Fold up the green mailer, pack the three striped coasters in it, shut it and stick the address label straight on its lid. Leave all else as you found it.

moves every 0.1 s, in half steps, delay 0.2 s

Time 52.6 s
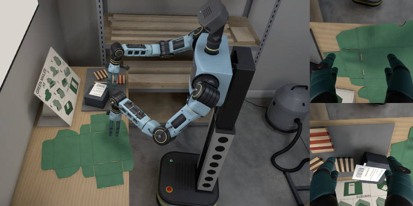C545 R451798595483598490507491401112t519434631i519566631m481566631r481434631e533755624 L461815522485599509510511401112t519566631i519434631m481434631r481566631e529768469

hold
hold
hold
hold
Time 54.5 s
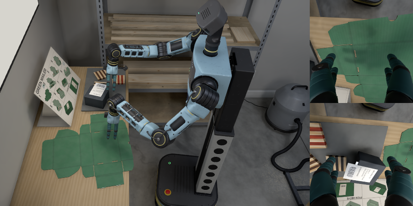C545 R448798587487598488515489402112t519434631i519566631m481566631r481434631e526754616 L457815513485599508512510401112t519566631i519434631m481434631r481566631e526768460

B527560517
B527559517
B525556516
B523549514
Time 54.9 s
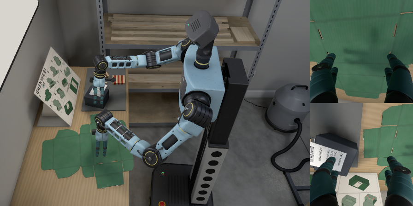C545 R433798557488599488519490402112t519434631i519566631m481566631r481434631e511754591 L446815484485599508516511402112t519566631i519434631m481434631r481566631e517768435

B519541512
B514530509
B508518505
hold
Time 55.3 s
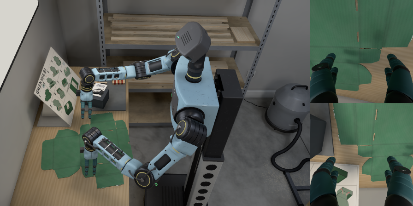C545 R421797529489599487523490403112t519434631i519566631m481566631r481434631e497754568 L437815457485598508520511403112t519566631i519434631m481434631r481566631e510768412

hold
hold
hold
hold
